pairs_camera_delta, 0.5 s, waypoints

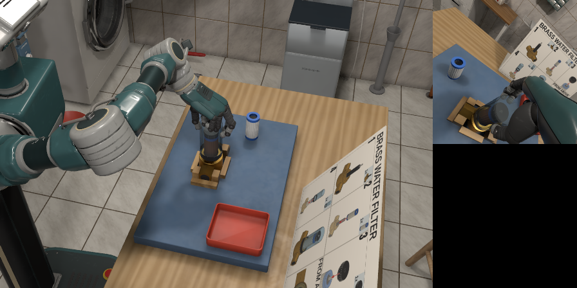R -14 -39 1302, -3 71 70, 96 20 -17, 49, tips 16 16 124, 24 80 125, 6 79 125, -10 40 63, -21 39 57. Camera 1061, 1 -71 -70

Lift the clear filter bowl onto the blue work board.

position x=+1 y=-3 z=-4 rotation rx=+1.4 ry=-40.7 rz=-40.9 grip=-14 thumb thumb_x=-1 thumb_y=+14 thumb_z=-2 index index_x=-1 index_y=-9 index_z=-1 middle middle_x=+0 middle_y=-9 middle_z=-1 ring ring_x=+0 ring_y=+0 ring_z=-5 little little_x=+0 little_y=+1 little_z=-4
